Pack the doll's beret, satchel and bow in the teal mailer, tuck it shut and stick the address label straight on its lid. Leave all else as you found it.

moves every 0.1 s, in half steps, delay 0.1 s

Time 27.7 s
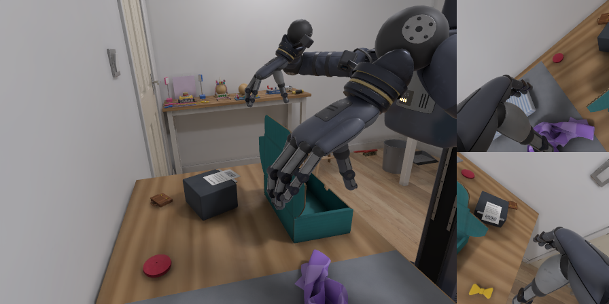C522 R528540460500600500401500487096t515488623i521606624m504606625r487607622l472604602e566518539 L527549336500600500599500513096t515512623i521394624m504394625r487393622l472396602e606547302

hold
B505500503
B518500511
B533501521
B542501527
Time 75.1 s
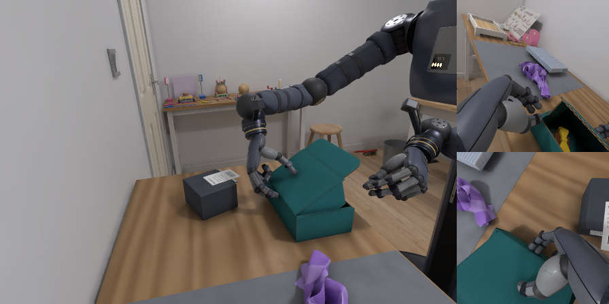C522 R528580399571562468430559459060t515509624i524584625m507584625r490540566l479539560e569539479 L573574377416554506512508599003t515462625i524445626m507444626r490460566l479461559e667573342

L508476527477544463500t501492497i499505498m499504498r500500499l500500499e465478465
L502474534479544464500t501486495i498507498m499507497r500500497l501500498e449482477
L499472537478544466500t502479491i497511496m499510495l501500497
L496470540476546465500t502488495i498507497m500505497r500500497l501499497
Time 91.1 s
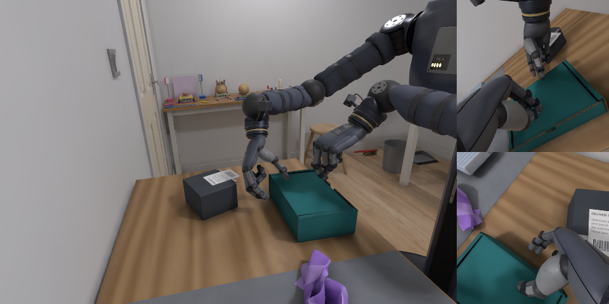C522 R522583402554578467417541461056t515511625i524581626m506582626r490540568l479539559e570541487 L553574396489599499598511515000t516453622i525449626m505450624r490456555l478458550e615534326

R483480534496504564500t500510500i500494500m501494500r500500499 L505446410i500502499r500502504l501501504e548456436
R485484533496504564500t500509500i500494500m500494500 L504450401t500502500i500502500l500501503
R487488534496504564500t500502499m500496499r500500499 L505452404r500501502
R486490537495504566500t500506498i499493499m500493498r500500498l500500499 L506458417m500499501
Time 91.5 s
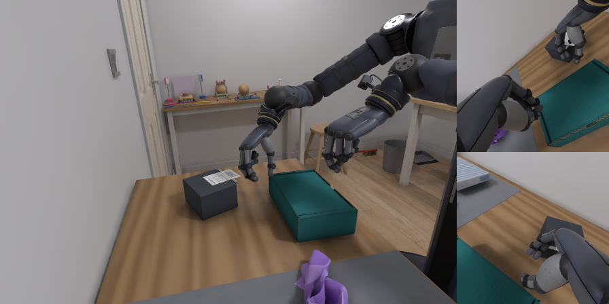C522 R515578410509593465407495463031t515524625i524570626m507570626r490540566l479539559e575545504 L554561378489599499598511515000t516454622i525448626m505450625r490458559l479459554e625525312

R485490539495504566500t500503499i500498499m500498499r500500499l501500500 L505468434
R480492539496504564500t500508499i500497499m500498499r500500499l500500499 L503482464
R475494541496502564500t500499501i500502501m500502501r500500501l500500501
R471496542498500558500t500501500i500499500m500499500l500500501
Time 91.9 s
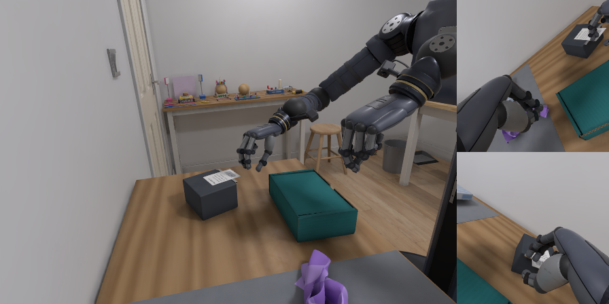C522 R510575418463585463420450466021t515529624i524565625m506565624r490540565l479539559e587554514 L555554364489599499598511514000t516455622i525449626m505450625r490459560l478459554e635519305

R470500539500500548500t500497501i500502501m500502501 Lm500499500
R481504524502502529500i500501500
hold
Rt500499500
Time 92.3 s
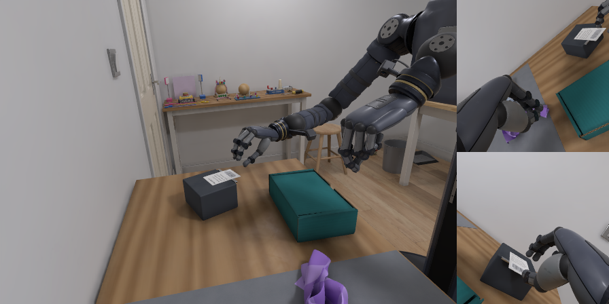C522 R504574425436567462442426466024t515528624i524566626m507567625r490540566l479539560e599564514 L555554364489599499598511515000t516455622i525449626m505450625r490459560l478459554e635519305

L498500499
hold
R499500502
hold
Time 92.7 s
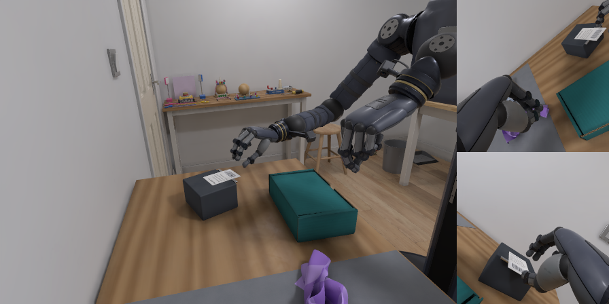C522 R504574426436567463442426466025t515527624i524566625m507567625r490540566l479539560e600565514 L555554364489599499598511515000t516455622i525449626m505450625r490459560l478459554e635519305

R499500502
hold
R499500502
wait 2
R491510496
R480518491
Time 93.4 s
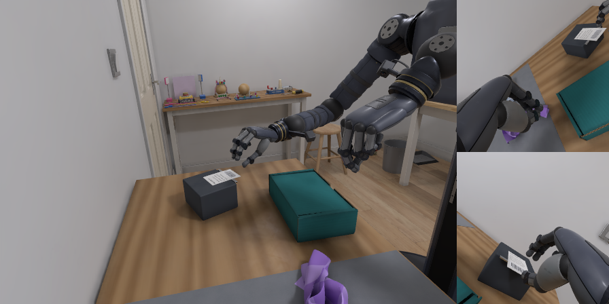C522 R503574426436567463442426466025t515527624i524566625m507567625r490540566l479539560e600565514 L555554364489599499598511515000t516455622i525449626m505450625r490459560l478459554e635519305

R477520488
R481520489t500504500i500496500m500496500
R483518488t500505500i500495500m500495500
R485516489t500505500i500495500m500495500
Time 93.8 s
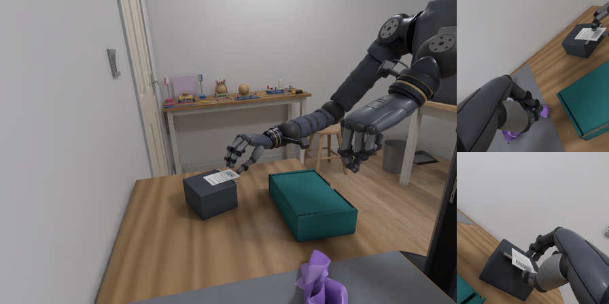C522 R498579423436567463442426466021t515529624i524564625m507565625r490540566l479539560e599566508 L555554364489599499598511515000t516455622i525449626m505450625r490459560l478459554e635519305

R490510493t499500500i500495500m500495500
Rt500498500i500495500m500495500
Ri500495500m500494500
Rt500499500i500495500m500494500
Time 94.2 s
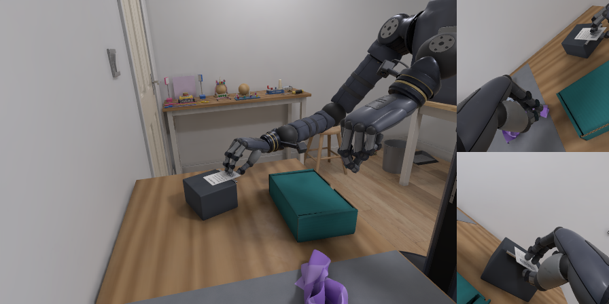C522 R497581422436567463442426466014t515530624i524558626m507558626r490540566l479539560e598567505 L555554364489599499598511515000t516455622i525449626m505450625r490459560l478459554e635519305

Ri500495500m500494500
Ri500494500m500495500
Rt500506499i499498499m500498499r500500499l500500499
Rt500505500i500497500m500498500r500499500l501500500
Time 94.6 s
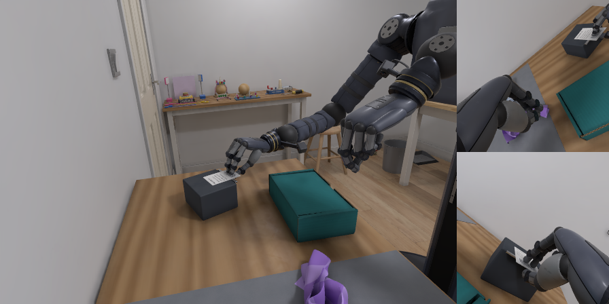C522 R497581422436567463442426466008t515529624i524552626m507552626r490540566l479539560e598567505 L555554364489599499598511515000t516455622i525449626m505450625r490459560l478459554e635519305

Rt500506500m500499500
Rt500502499i500497499m499497499
Rt501507498i498495498m499495497r500501498l500500498
Rt501512496i498493497m499492496r500500497
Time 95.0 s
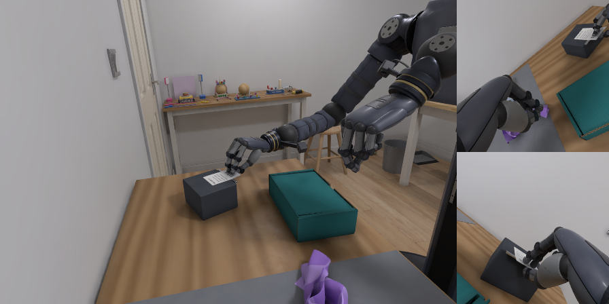C522 R497581422435567463442426466003t515533624i524550625m506551626r490540566l479539560e598567505 L555554364489599499598511515000t516455622i525449626m505450625r490459560l478459554e635519305

R499500502t501512496r500500497l500500497
R499486502t501512496i498492497m499491495r500500497 L499500502
R499472502t501510497r500500497l501501497e479478523
R501460503i498492497r500500497
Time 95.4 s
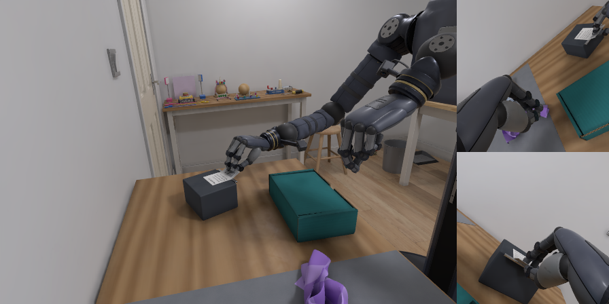C522 R496579422436567463442426466000t515537623i523549625m505549625r490540562l479539556e598566506 L555554364489599499598511515000t516455622i525449626m505450625r490459560l478459554e635519305

R504456502m500494497r500500497l500501498 L502498501
R503458499r500500497l500500498
R503460497r500501497l500500498
R515460491500502500500
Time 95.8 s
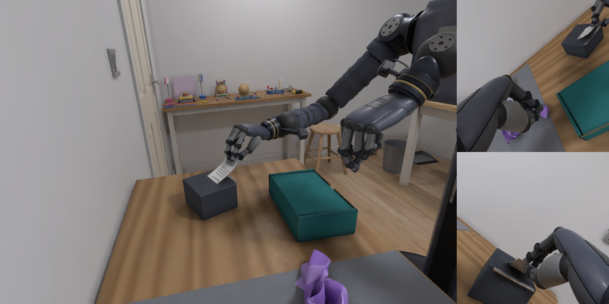C522 R497570422435567463442426466000t515537623i524548625m505548624r490540559l479540553e593561510 L555554364489599499598511515000t516455622i525449626m505450625r490459560l478459554e635519305

R533462484500504500500l500501498 Lm501500500
R552470473500508500500r499501499 Lm501500500
R566480464500512500500 Lm500500499
R578492458500518500500e537540457 Lm499500500
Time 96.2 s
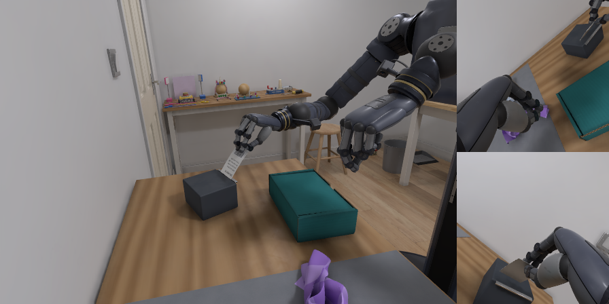C522 R506562418434567466441426469000t515537623i524548625m505548624r490541557l478541551e593561510 L555554364489599499598511515000t516456622i525449626m506450625r490459560l478459554e635519305

R584500454500520500500r500502499l500501500e545546443
R586502453500522500500e553546434
R588504454500522500500e556542428
R588504454500522500500e557534427
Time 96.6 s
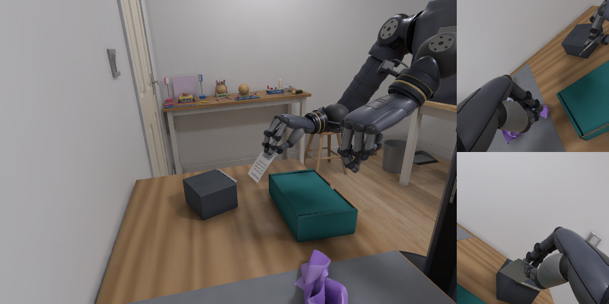C522 R524562408430567476437426479000t515537623i524548625m505548624r490543556l478542551e603571498 L555554364489599499598511515000t516456622i525449626m505450625r490459560l478459554e635519305

R586504455500520500500
R578502458500520500500
R566504464500516500500
R540502478500510500500i497493497 Lm501500500
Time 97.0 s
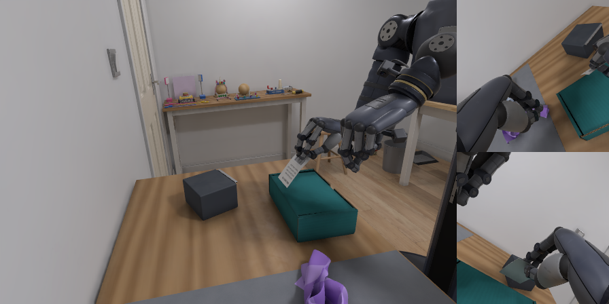C522 R542563399427567487434426489000t515537623i524548625m505548624r490543556l478542551e615577483 L555554364489599499598511515000t515456622i525449626m505450625r490459560l478459554e635519305

hold
hold
R497502501
R500504500
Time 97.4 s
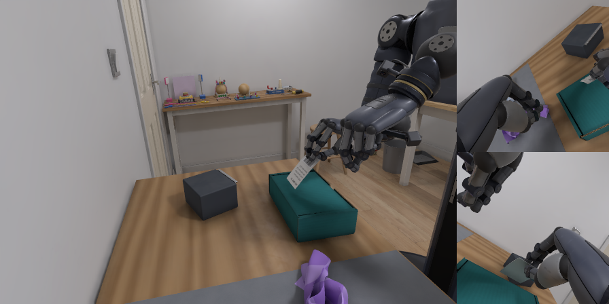C522 R545563398426567490434426491000t515537623i523548625m505548624r490543556l478542551e619578478 L555554364489599499598511515000t516456622i525449626m506450625r490459560l478459554e635519305

R502516496502498501500
R502530495
R502534496502498501500
R505532498
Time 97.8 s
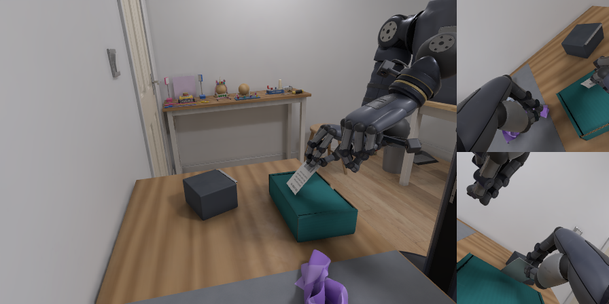C522 R546568397426567490434425490000t515537623i523548625m505548624r490543556l478542551e620578479 L555554364489599499598511515000t516456622i525449626m506450625r490459560l478459554e635519305

R509528500
R513524501e505502509 Lt500501499
R514524502t500509497m500495498e505502509
R513524501e508502508 Lt500501500
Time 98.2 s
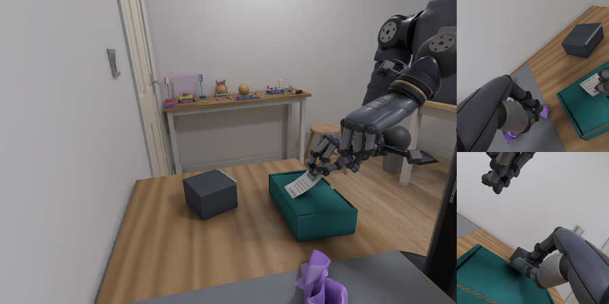C522 R548574397426566490434425489000t515537623i523548625m505548624r490543556l478542551e621579481 L555554364489599499598511515000t516456622i525449626m506450625r490459560l478459554e635519305

R511524500
R510522502
R510522502
R508520501501500498500
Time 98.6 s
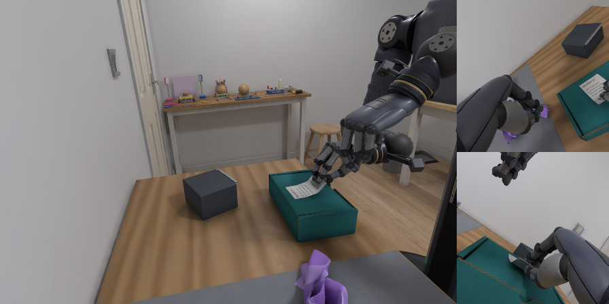C522 R550579397426567490434425489000t515537623i523547625m506548625r490543556l478542551e623579482 L555554364489599499598511515000t516457622i525449626m506450625r490459560l478459554e635519305

R502512501501500494500
R498502499501500487500t500507498i499495498m500497498
R496498500503500477500t500502499i500498499m500499499
R494498499504500471500t500499500i500501500m500501500
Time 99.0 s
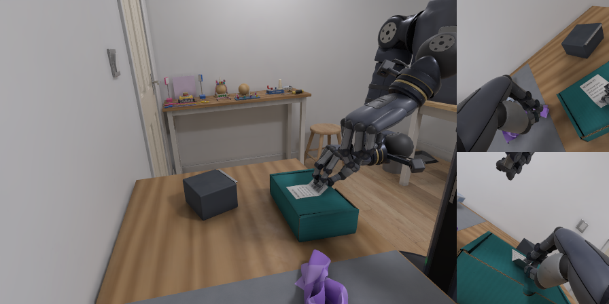C522 R551581397431572490429430489000t515536623i523548625m506548625r490543556l478542551e624579482 L555554364489599499598511515000t516457622i525449626m506450625r490459560l478459554e635519305

R492498499506500468500t500498500i500502500m500502500
R494498499505500465500t500500499i500501500m500501500e485494469
R493498501505500465500t500499500i500502500m500502500e469490475
R493498501505500465500t500496500i500504500m500504500e454486480
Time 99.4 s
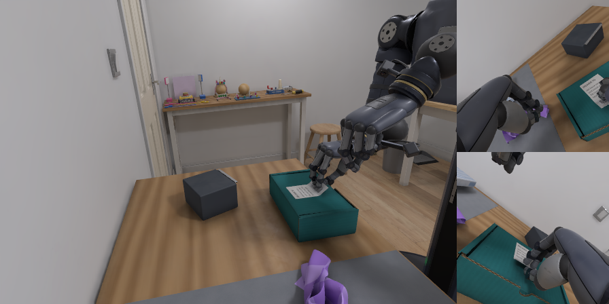C522 R550581397452587493414451487000t515534623i523549625m506550625r490543556l478542551e623579476 L555554364489599499598511515000t516457622i525449626m506450625r490459560l478459554e635519305

R493500501505500463500t500492501i500515501m500513500r500498504l501498503e442480483
R493500501505500463500t500492501i500510501m500510501r500499503l500499503e435474484
R493500501505502465500t500491501i500509501m500508501r500498507l501498505e440474487
R495502502504502467500t500492501i500504500m500504501l500499503e448474488
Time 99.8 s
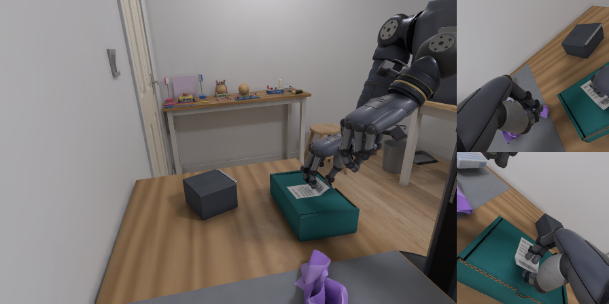C522 R550582397477597497404477485019t515527624i523561626m506561625r490541559l478541554e611575473 L555554364489599499598511515000t516457622i525449626m506450625r490459560l478459554e635519305

R495504502505500469500t500493501m500503500r500500504l500500503e456476491
R495504502505500474500t500494500i500502500m500503500r500500502l500500502e459478493
R497504503503500479500t500496500r500500502e467482496 Li499502499
R499502502501502483500t500495500i500504500m500503500l500500501
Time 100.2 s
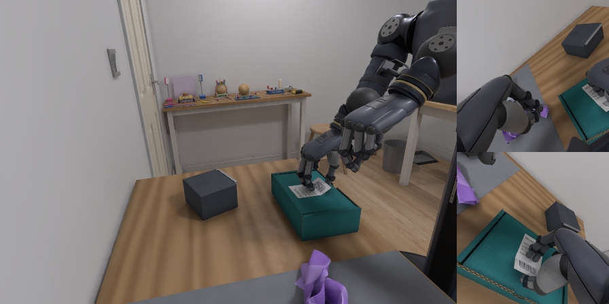C522 R549582398499600500401499486029t515520625i523564625m506565625r490540564l478540558e601569470 L555554364489599499598511515000t516457622i525449626m506450625r490459560l478459554e635519305

R501504503502502486500i501505500m500503500r500500501l500500501e489490495
R504504502502500490500t500494499i501509500m500507500r500500501
R505504502502500495500t500501500i501509500m500507500
R506502501500500496500t500501500i500512500m500510500l501499501
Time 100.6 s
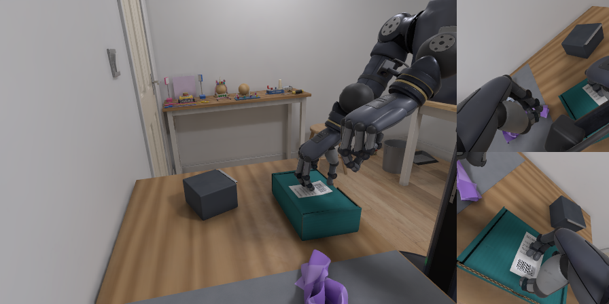C522 R550582398508600501401508486038t515515624i524568625m506569625r490540566l478540559e597567469 L555554364489599499598511515000t516457622i525450626m506450625r490459560l478459554e635519305

R504502500500500496500t500504500i500511500m500509500
R504502502502500496500t499500500i500512501m500510501e489496504
R504502502502500496500t500499500e489496506
R504504502t500498500i500508501m500506501
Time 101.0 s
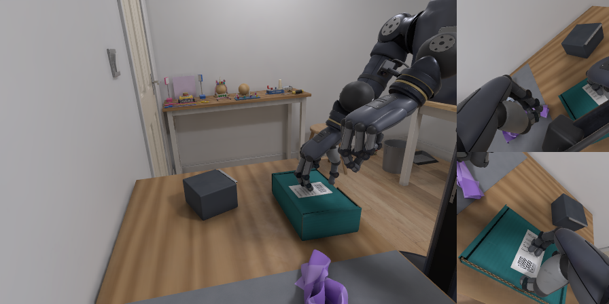C522 R552582398511599501402511486046t515518624i524578625m506579625r490540566l479539560e597566469 L555554364489599499598511515000t516457622i525450626m506450625r490459560l478459554e635519305

R502502501
R500498500501500503500m501502500
R496490500499500508500i501503500
R492484499497500512500i500498500m500497500
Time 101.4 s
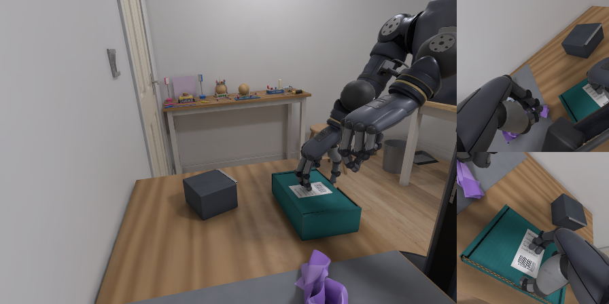C522 R552581398510600502401510486052t515516624i524584625m507583625r490540566l479539560e596566469 L555554364489599499598511515000t516457622i525450626m506450625r490459560l478459554e635519305

R479490497498500514500i500494500m500496500 Li499501500
R467500496497500516500m500496500
R468506494499500513500i500496500m500498500 Lt499500500
R476508496499500508500
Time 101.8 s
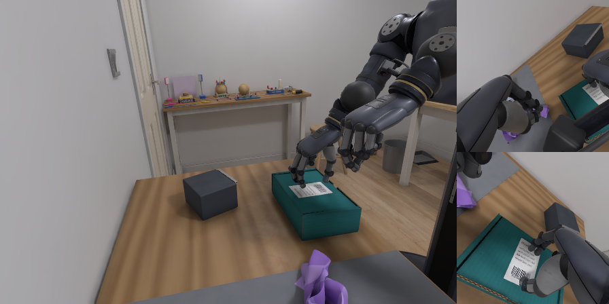C522 R546580398499600500401499486048t515516624i524579625m507579625r490540566l479539560e595566471 L555554364489599499598511515000t516457622i524449626m506450625r490459560l478459554e635519305

R487510499 Li500502499
R496516500
R500514500
R500512500
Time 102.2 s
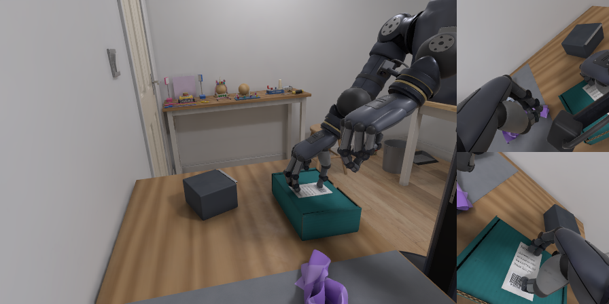C522 R544582397497600499401497486047t515516624i524578625m507578625r490540566l479539560e595566472 L555554364489599499598511515000t516457622i525449626m506450625r490459560l478459554e635519305

hold
hold
hold
R501480507
R501448518
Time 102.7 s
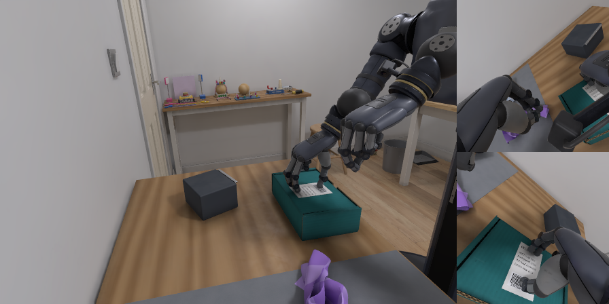C522 R544582397496600499401496486047t515516624i524577625m507578625r490540566l479539560e595566472 L555554364489599499598511515000t516457622i525449626m506450625r490459560l478459554e635519305

R498424539
R499420565e473484532 Li499502499
R499428585e459476563
R500440594e450462589
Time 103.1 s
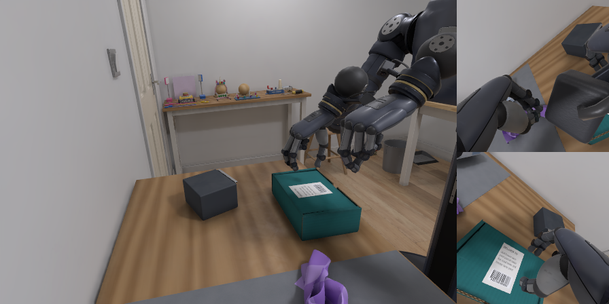C522 R543568406496600499401496486047t515516624i524578625m507578625r490540566l479539560e591564475 L555554364489599499598511515000t516457622i525449625m506450625r490459560l478459554e635519305

R500446598e461466588
R501448597e481480573
R501458581e493488556
R499468561
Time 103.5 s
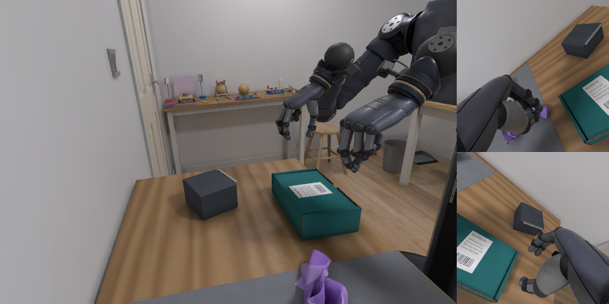C522 R543556427496600499401496486047t515516624i524578625m507578625r490540566l479539560e583558493 L555554364489599499598511515000t516457622i524449625m506450625r490459560l478459554e635519305

R501484533
R500496511
R500500500
hold
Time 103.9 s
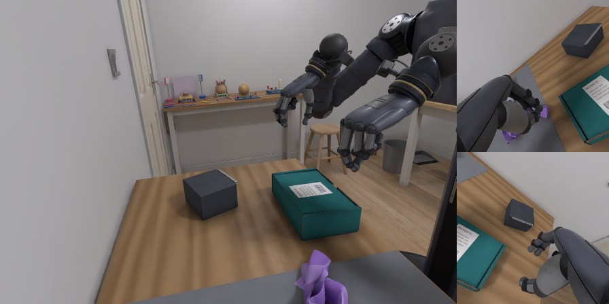C522 R543551435496600499401496486047t515516624i524578625m507578625r490540566l479539560e583556499 L555554364489599499598511515000t516457622i524449625m506450625r490459560l478459554e635519305

hold
hold
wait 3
Lt500502500i499500500m500498500r500500501l501501501
Lt499512501i500491501m500489501r500500502l500500502
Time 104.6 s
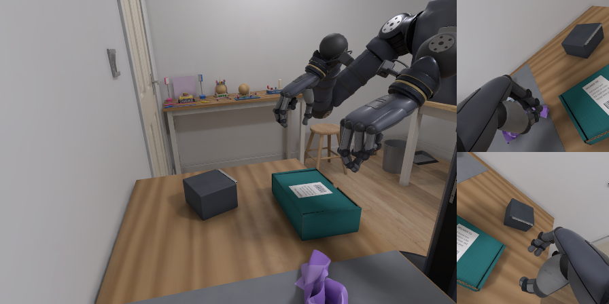C522 R543551435497600499401497486047t515516624i524578625m507578625r490540566l479539560e583556498 L555554364489599499598511515000t516457622i524449625m506450625r490459560l478459554e635519305

Lt499523502i501482501m500481502r500502503l500500502
Lt500523501i500481500m500479500r500502504l500500502
Li499485500
Lt500506500i499492499l500500502
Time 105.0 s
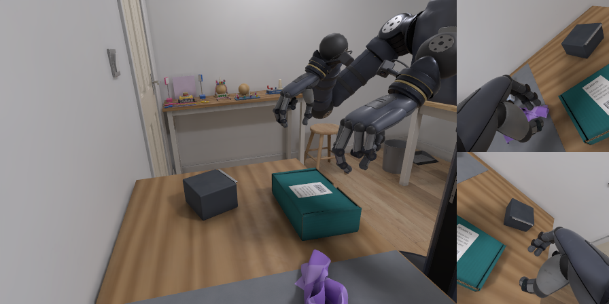C522 R543551435497600499401497486047t515516624i524578625m507578625r490540566l479539560e583556498 L555554364489599499598511515028t515476624i525434626m506432626r490460563l478460557e635519305

Lm500498500r500499501
Lt500500501
Lr500499501l501501501
Lt500499500
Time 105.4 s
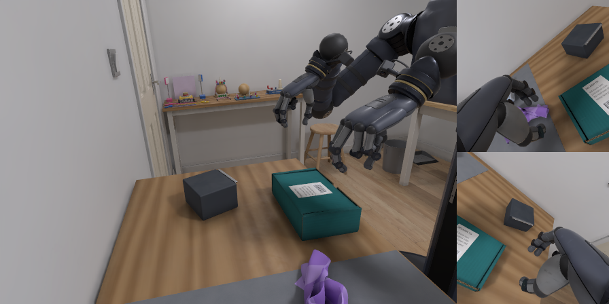C522 R543551435497600499401497486047t515516624i524578625m507578625r490540566l479539560e583556498 L555554364489599499598511515042t515482624i524426625m506426625r490460565l478460559e635519305

Lt500499500
hold
hold
hold
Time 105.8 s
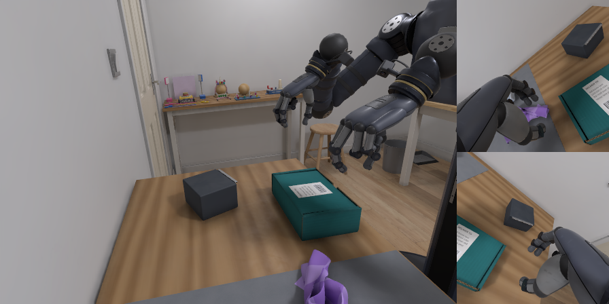C522 R543551435497600499401497486047t515516624i524578625m507578625r490540566l479539560e583556498 L555554364489599499598511515041t515481624i524426625m506426625r490460566l479461559e635519305

hold
hold
hold
hold
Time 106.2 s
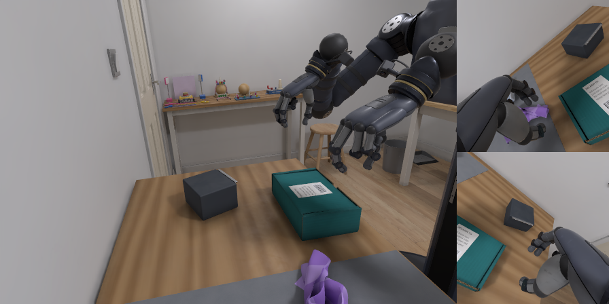C522 R543551435497600499401497486047t515516624i524578625m507578625r490540566l479539560e583556498 L555554364489599499598511515041t515481624i524426625m506426625r490460566l479461559e635519305

done
